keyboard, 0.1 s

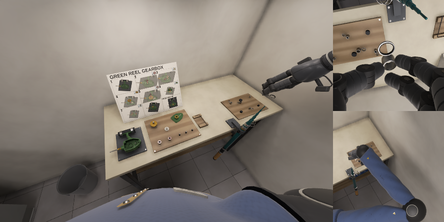R 484 333 422, -23 90 38, -97 -17 -18, 7, tips 0 -18 176, 15 19 179, -15 5 176. Base. Camera 592, 0 75 66, 100 0 0

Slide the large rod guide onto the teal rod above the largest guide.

> a5 r4 s8 q9 x7 index 0 -1 -1
